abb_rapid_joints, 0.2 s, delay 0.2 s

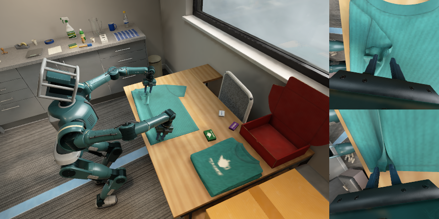R joints 99 20 -121 53 -55 96 -64, 528 -208 807, -40 -1 -91, 91 -1 -40, 28. L joints 97 26 -114 38 -67 98 -80, 575 321 827, -28 0 -96, 96 1 -28, 35. Torso joints 258. Base. Camera 383 -1029 1820, 17 72 -67, 95 -30 -8
T_ROB_R: MoveAbsJ [99.5,20.4,-121.0,52.9,-55.2,95.8,-64.0], vmax, fine, tool0;
T_ROB_R: g_MoveTo 27.6;
T_ROB_L: MoveAbsJ [96.9,26.4,-113.5,38.3,-67.5,98.3,-80.1], vmax, fine, tool0;
T_ROB_L: g_MoveTo 35.1;
Set_torso [258.0];
Set_base [0.0,0.0,0.0];

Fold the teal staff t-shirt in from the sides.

T_ROB_R: MoveAbsJ [102.1,23.1,-120.9,59.0,-60.3,85.5,-61.7], vmax, fine, tool0;
T_ROB_L: MoveAbsJ [99.8,29.5,-113.1,44.8,-68.8,94.4,-76.9], vmax, fine, tool0;
T_ROB_L: g_MoveTo 38.1;
Set_base [-0.2,0.1,0.0];
